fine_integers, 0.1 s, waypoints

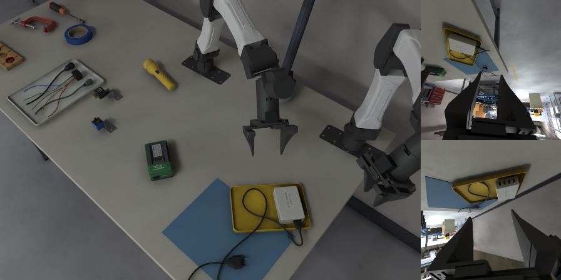R 326 139 924, 53 48 -70, -67 74 0, 75. L 338 419 1005, 44 -29 -85, 60 80 3, 36. Camera 847 389 1713, -46 -40 -79, -62 78 -3
32593,13912,92432,-8528,22127,3540,7500,33789,41875,100487,8330,24647,-1923,3584

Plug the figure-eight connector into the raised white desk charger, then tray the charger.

32580,13339,92784,-8515,22185,3492,7500,33802,41815,100468,8459,24590,-1974,3584
